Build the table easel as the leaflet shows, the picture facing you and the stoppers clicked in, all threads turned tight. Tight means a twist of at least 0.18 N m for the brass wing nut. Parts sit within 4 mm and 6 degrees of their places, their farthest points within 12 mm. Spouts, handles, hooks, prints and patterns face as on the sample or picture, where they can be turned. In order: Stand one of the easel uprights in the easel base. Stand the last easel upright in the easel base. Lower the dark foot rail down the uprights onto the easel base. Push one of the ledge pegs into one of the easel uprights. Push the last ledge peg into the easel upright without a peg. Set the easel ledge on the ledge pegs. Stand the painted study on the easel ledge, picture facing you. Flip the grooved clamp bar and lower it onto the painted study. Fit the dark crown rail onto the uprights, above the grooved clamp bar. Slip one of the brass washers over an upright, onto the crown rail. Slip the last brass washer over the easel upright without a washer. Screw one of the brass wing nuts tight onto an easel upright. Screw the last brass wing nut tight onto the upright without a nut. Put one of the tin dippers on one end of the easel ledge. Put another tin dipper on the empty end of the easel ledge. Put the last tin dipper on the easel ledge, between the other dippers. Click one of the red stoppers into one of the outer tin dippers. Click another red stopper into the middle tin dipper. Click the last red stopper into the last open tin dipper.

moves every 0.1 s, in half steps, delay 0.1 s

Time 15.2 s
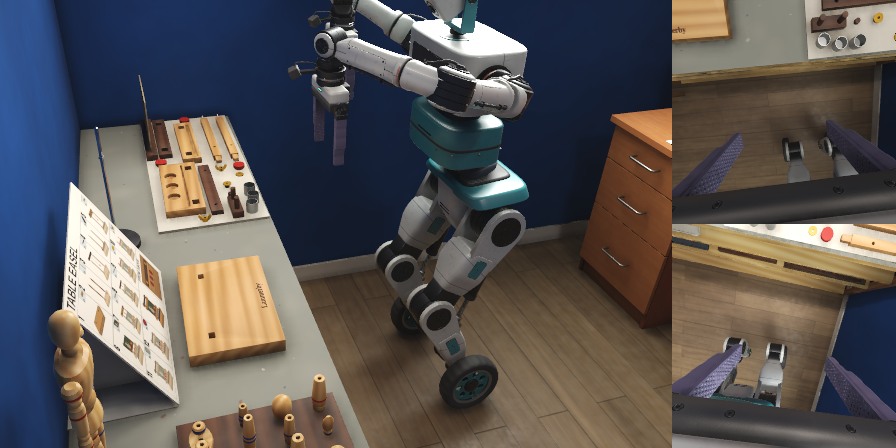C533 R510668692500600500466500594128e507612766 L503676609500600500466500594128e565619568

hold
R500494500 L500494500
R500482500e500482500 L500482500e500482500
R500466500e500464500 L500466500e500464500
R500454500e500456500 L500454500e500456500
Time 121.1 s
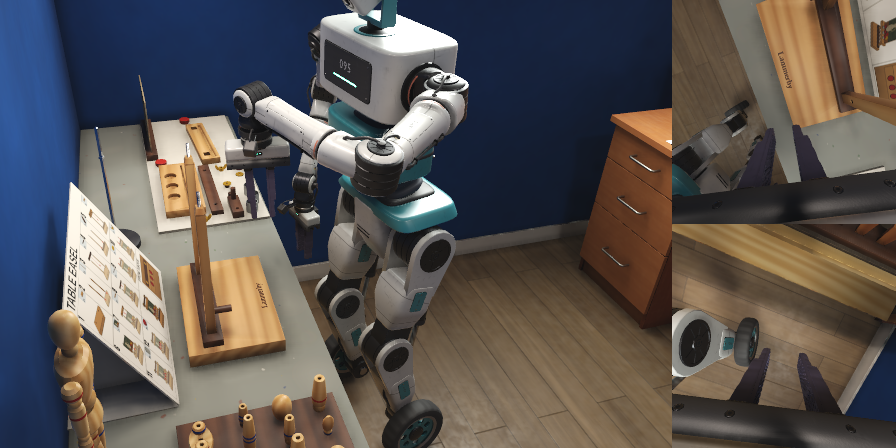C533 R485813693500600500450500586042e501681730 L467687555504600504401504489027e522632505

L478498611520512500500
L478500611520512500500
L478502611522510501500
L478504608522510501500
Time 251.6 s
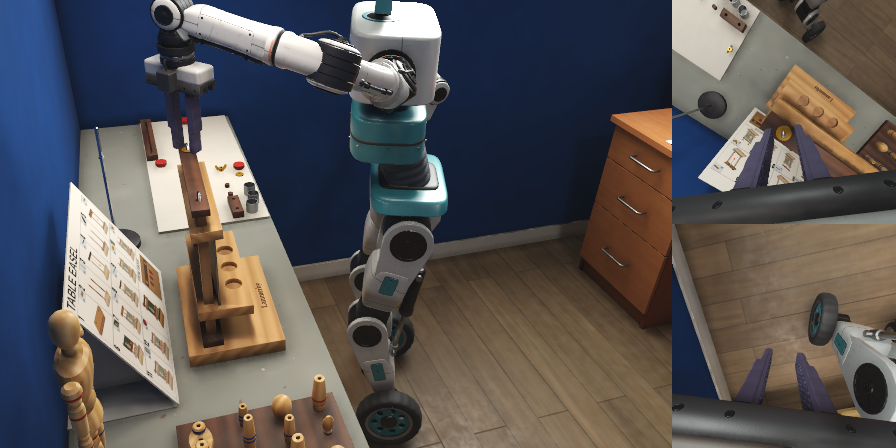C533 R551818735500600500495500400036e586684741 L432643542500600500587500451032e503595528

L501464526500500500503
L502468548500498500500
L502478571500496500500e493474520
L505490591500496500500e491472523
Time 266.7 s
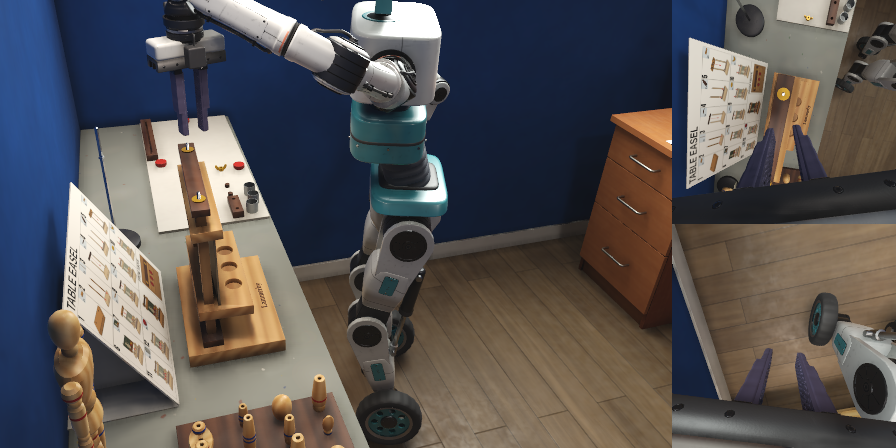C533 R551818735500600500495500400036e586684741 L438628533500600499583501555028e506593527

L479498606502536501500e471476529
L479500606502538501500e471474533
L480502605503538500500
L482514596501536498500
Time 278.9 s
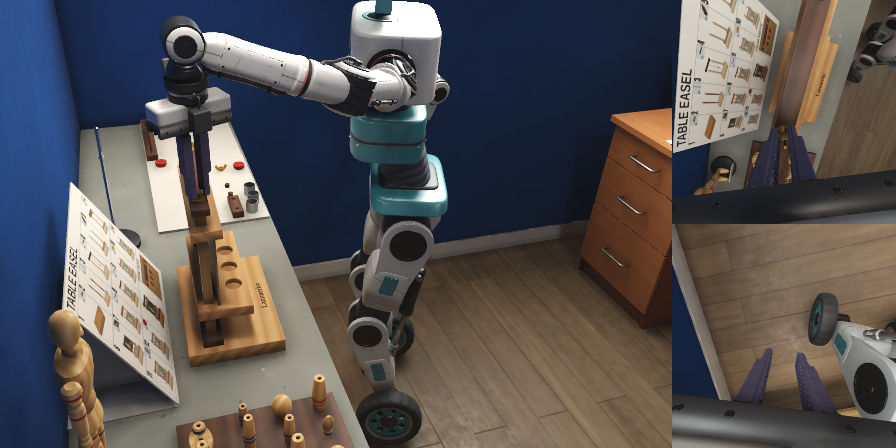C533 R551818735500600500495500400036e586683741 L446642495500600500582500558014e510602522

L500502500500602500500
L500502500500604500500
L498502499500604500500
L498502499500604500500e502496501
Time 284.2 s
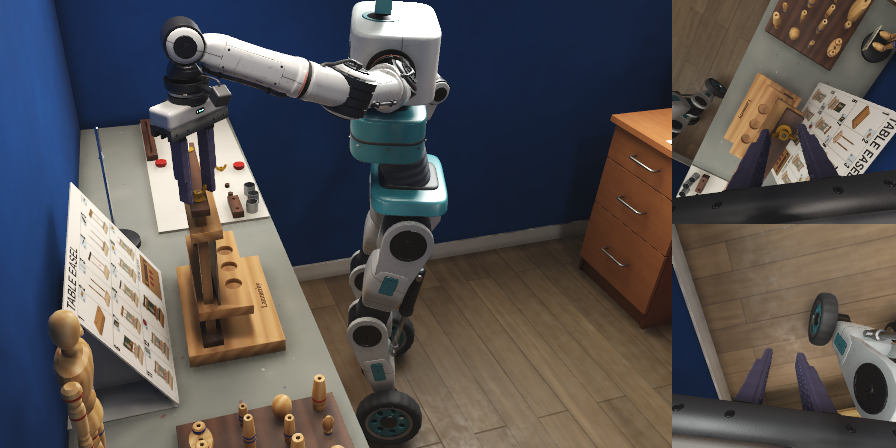C533 R551818735500600500495500400036e586683741 L446642495500600499451500413043e510604521

L500500500500398500500
L500500500500396500500
L500500500499396502500
L500500500499398502500
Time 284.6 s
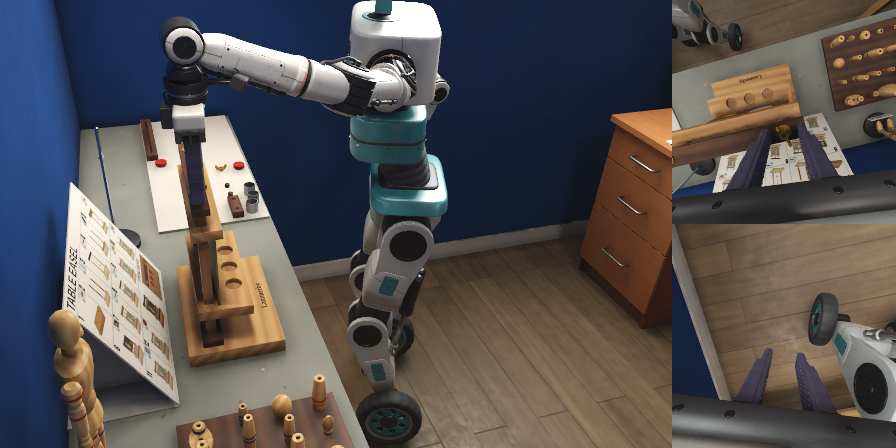C533 R551818735500600500495500400036e586683741 L446642495501600500528500404043e510603522

L500500500500398500500
L500500500500396500500e499492502
L500500500500396500500
L500500500500398500500
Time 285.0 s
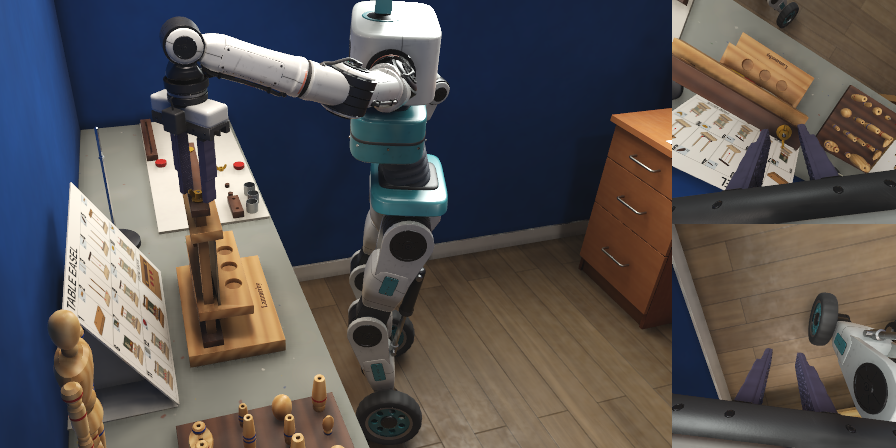C533 R551818735500600500495500400036e586683741 L446642495500600500583500444043e510603521

L500500500500398500500
L500500500500396500500
L500500500500396500500
L500500500500398500500
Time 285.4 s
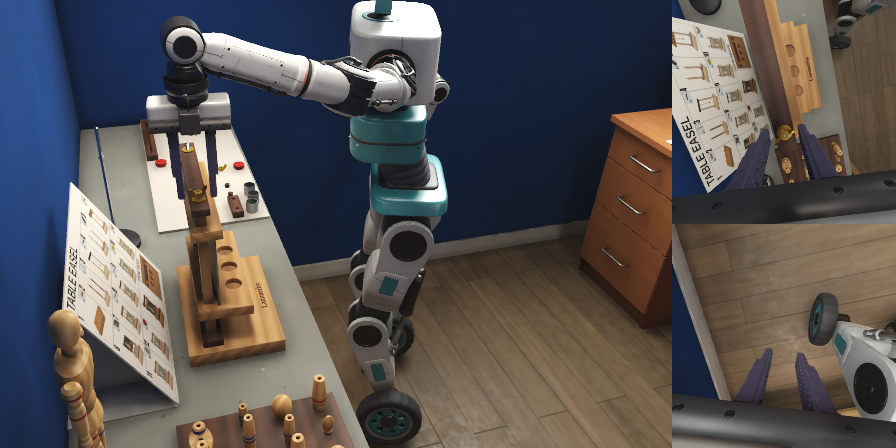C533 R551818735500600500495500400036e586683741 L446642495500600500596500529043e510603521

L500500500500400500500e502494501
L500502500500416500500
L500500500500438500500
L500500500500468500500
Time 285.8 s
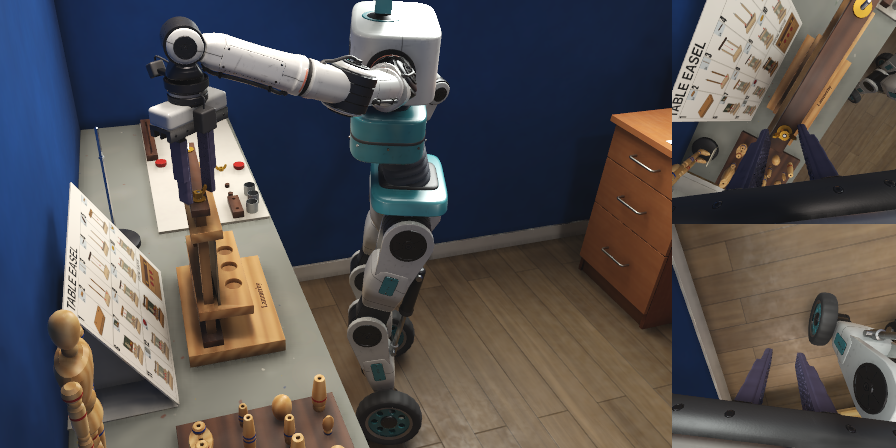C533 R551818735500600500495500400036e586684741 L446642495500600500552500585043e510602522

L500500500500490500500
hold
L500500500500500500460
L500500500500500500460
L500500500500500500460
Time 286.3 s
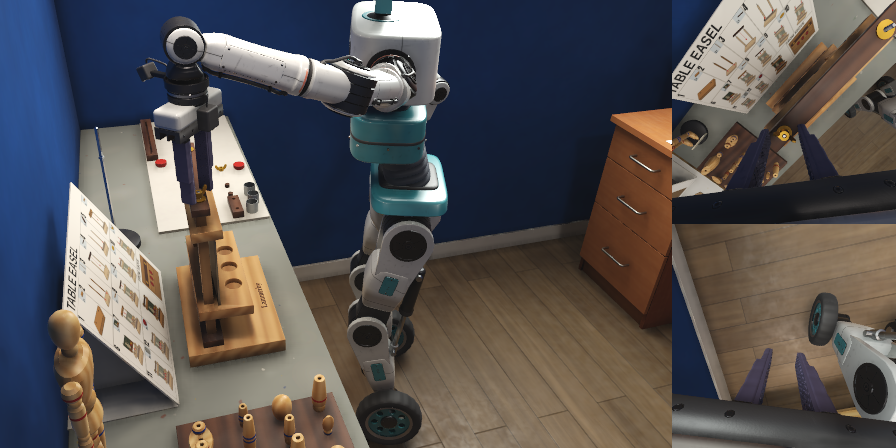C533 R551818735500600500495500400036e586683741 L446642495500600500539500592043e510602522

hold
L500500500500502500490
L500500500500500500493
L500500500500500500493
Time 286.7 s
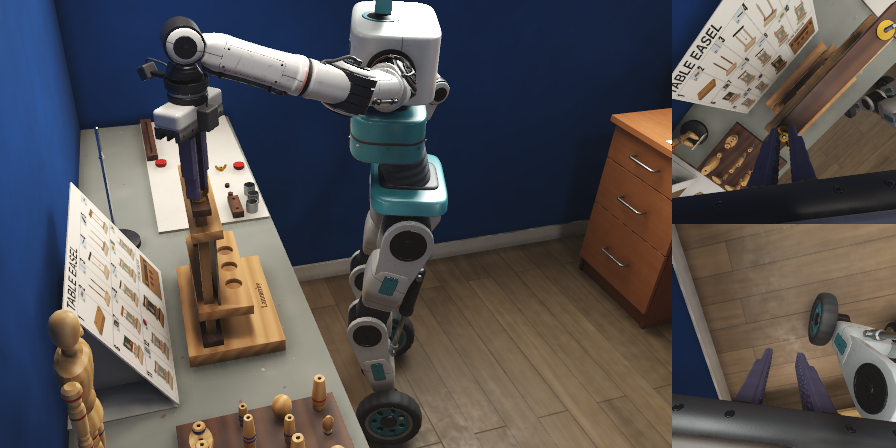C533 R551818735500600500495500400036e586683741 L446642495500600500539500592014e510602522

L500500500500500500493
hold
hold
L500500500500504500500
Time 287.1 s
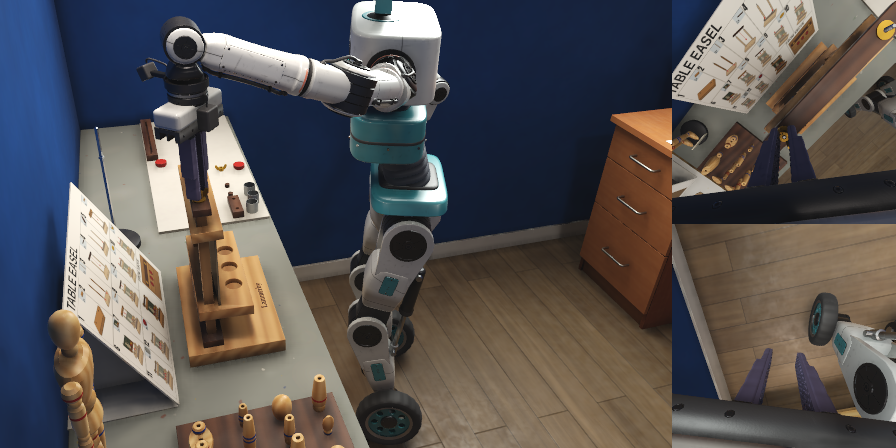C533 R551818735500600500495500400036e586683741 L446642495500600500539500592013e510602521

L500500500500524500500
L500500500500550500500
L500500500500576500500
L500500500500594500500
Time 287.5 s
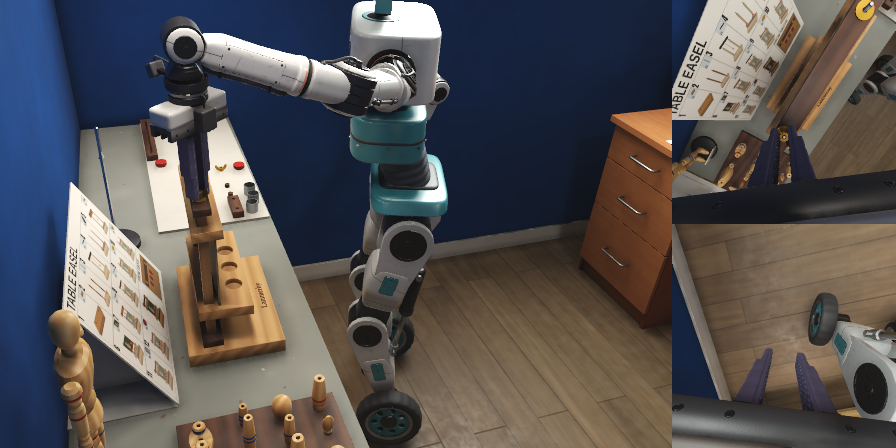C533 R551818735500600500495500400036e586683741 L446642495500600500562500578013e510603521

L500500500500600500500
L501500498500602500500e500494500
L498500499500604500500
L498500499500604500500
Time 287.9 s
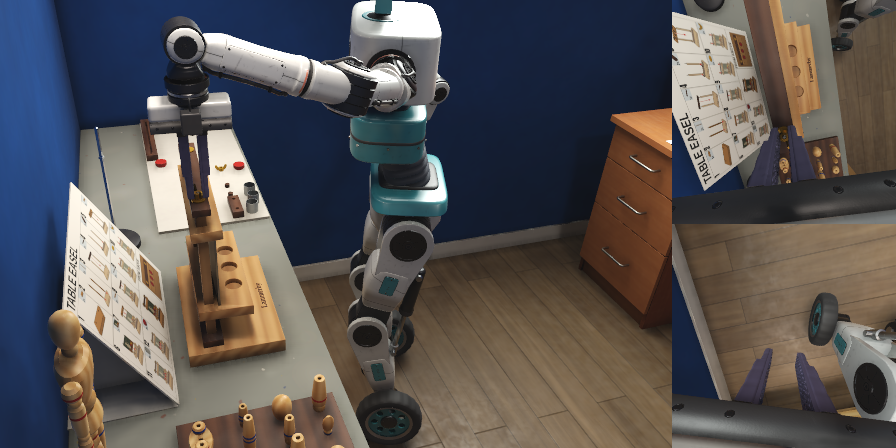C533 R551818735500600500495500400036e586683741 L446642495500600500599500513013e510603521

L500500500500604500500
L500500500500604500500
L500500500500604500500
L500500500500604500500
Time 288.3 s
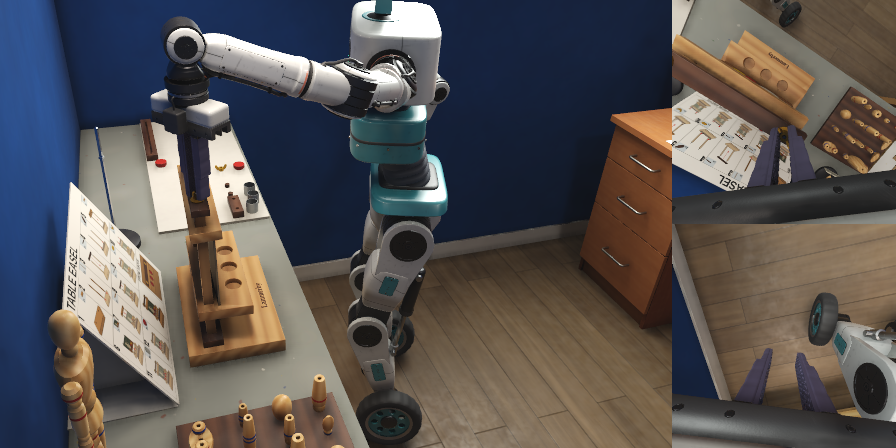C533 R551818735500600500495500400036e586683741 L446642495500600500578500438013e510603521

L499500502501604498500e498494503
L499500502501604498500
L499500502500604500500
L500500500500604500500
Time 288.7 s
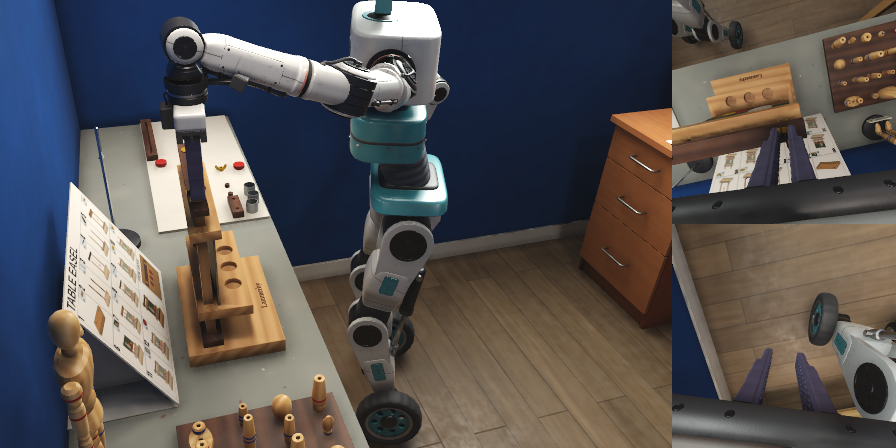C533 R551818735500600500495500400036e586683741 L446642495500600500521500402013e510603521

L500500500501604498500
L499500502501604498500
L499500502500602500500e502496501
L500500503500602500500
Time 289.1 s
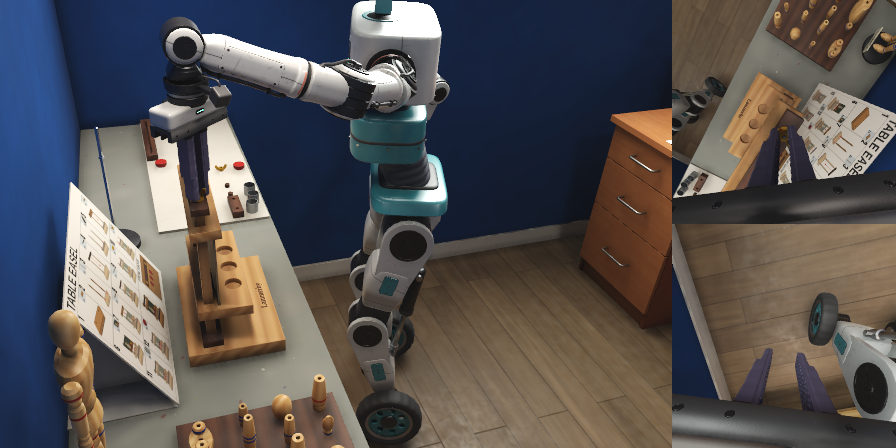C533 R551818735500600500495500400036e586683741 L446642494500600499437500423013e510604521

L502498501501604498500
L500498500501604498500
L500498500501604498500
L502498501501604498500
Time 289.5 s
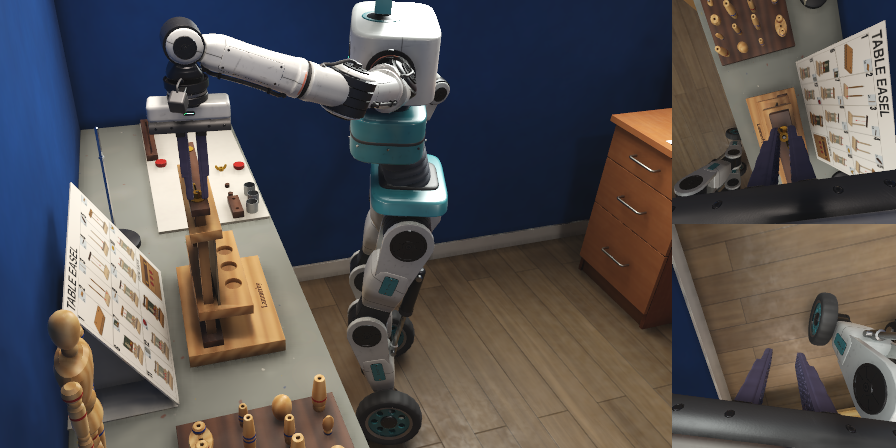C533 R551818735500600500495500400036e586684741 L446642494500600499400500491013e510603521

L502498501500604500500
L502498501501600498500e503496502
L502498501501584498500
L500498500501562498500
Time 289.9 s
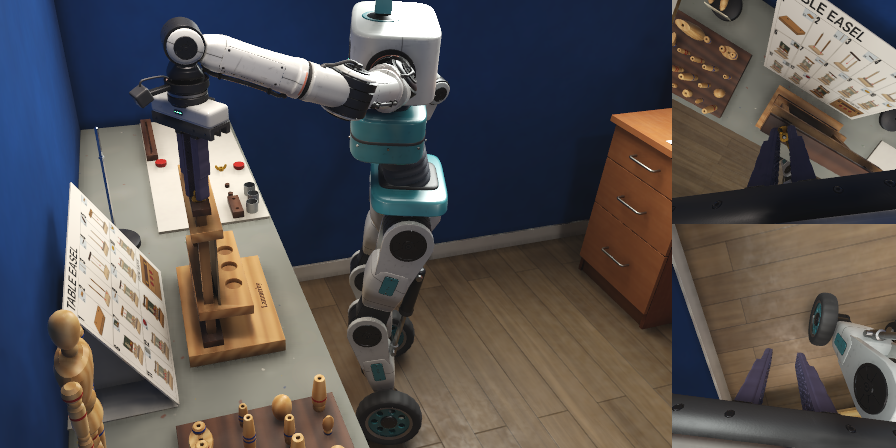C533 R551818735500600500495500400036e586683741 L446642495500600500422500562013e510604521

L500498500500534500500
hold
hold
hold
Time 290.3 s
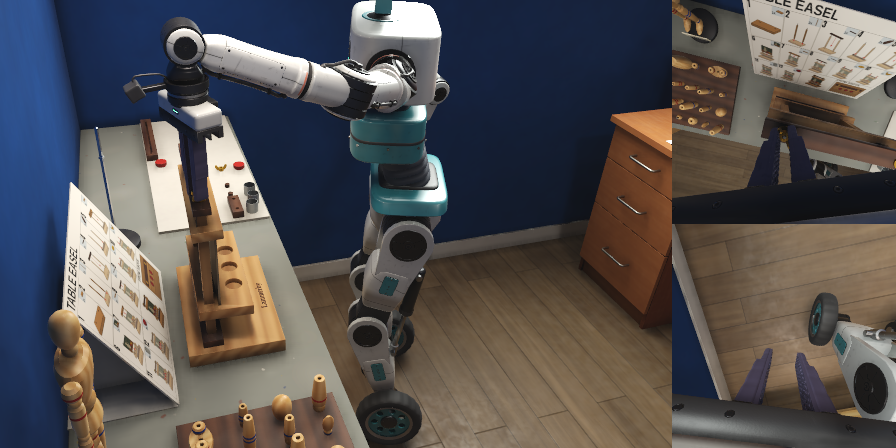C533 R551818735500600500495500400036e586683741 L446642495500600500437500577013e510604521

hold
hold
hold
hold
L500496500500500500530
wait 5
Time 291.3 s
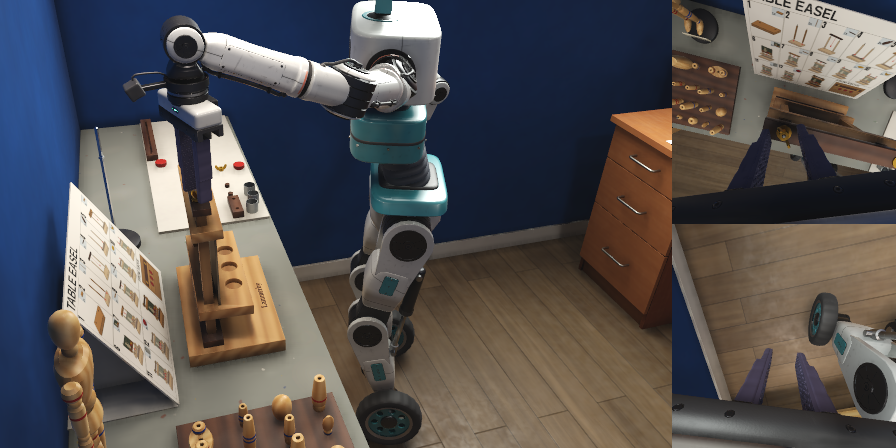C533 R551818735500600500495500400036e586683741 L446642495500600500437500578043e510603521

L500502500500488500500
L502502501500464500500
L500500500500438500500
L500500500500414500500
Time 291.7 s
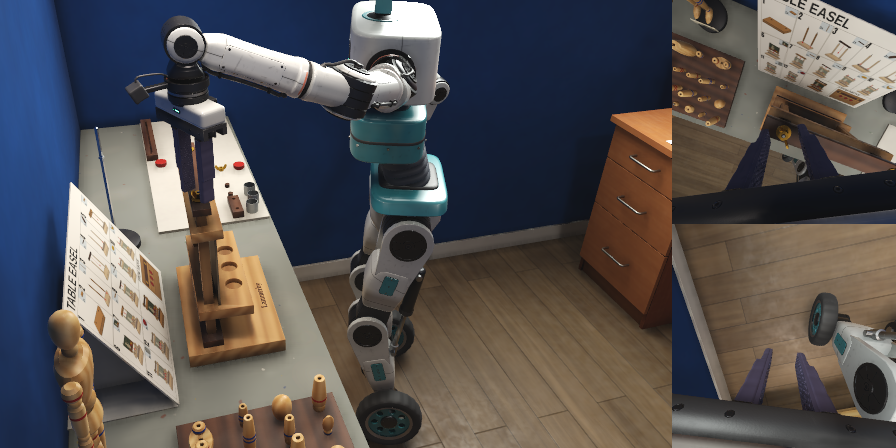C533 R551818735500600500495500400036e586683741 L446642495500600500423500564043e510604521

L500502500500402500500e502492501
L500502500500398500500
L500498500500398500500
L500500500500398500500
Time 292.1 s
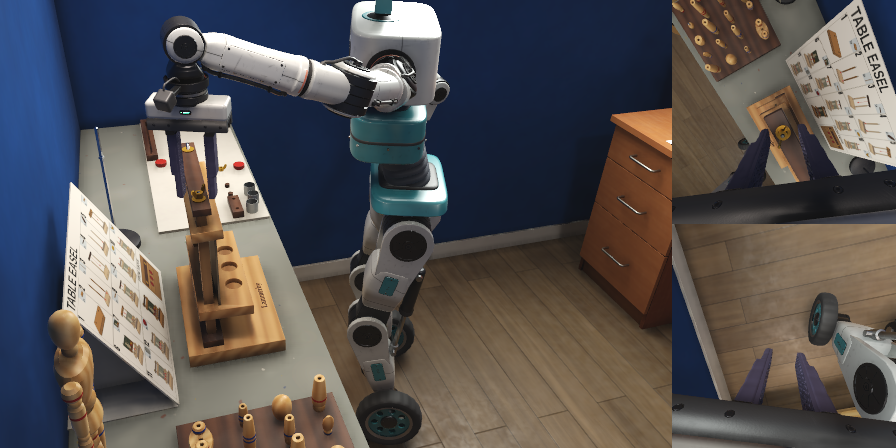C533 R551818735500600500495500400036e586684741 L446642495500600499400500495043e510603521

L500500500500398500500
L502500501500398500500
L500500500500396500500
L500500500500396500500
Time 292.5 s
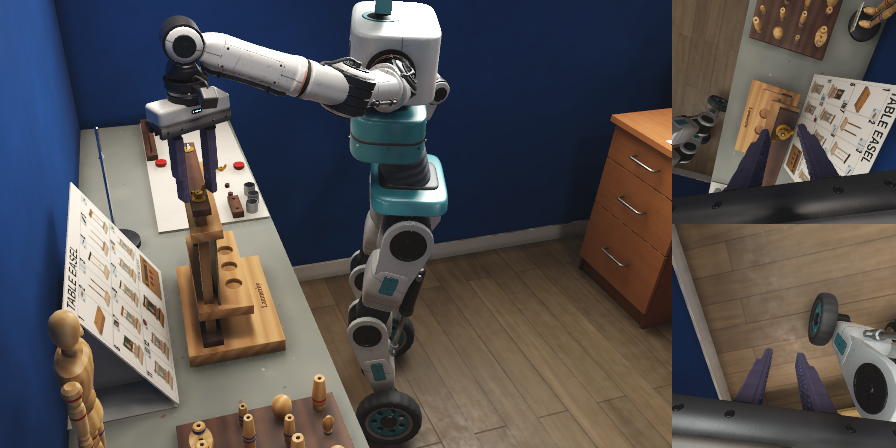C533 R551818735500600500495500400036e586683741 L446642495501600500433500426043e510603522

L500500500499398502500
L500500500499398502500e506496499
L500500500500398500500
L500498500500398500500
